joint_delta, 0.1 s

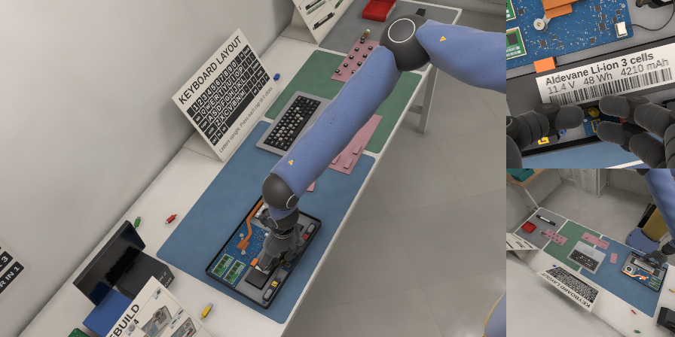R joints 87 -10 -121 84 -57 -8 -88, 668 281 35, 14 6 -99, 5 -100 -5, 14, tips 0 -19 159, 15 18 160, -15 17 160. Torso joints 835. Base. Camera 89 583 1239, 58 -28 -77, -58 -80 -14

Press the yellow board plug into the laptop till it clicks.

R503520488521551489320501t500500500i500500500m500500500 T503 B500500500
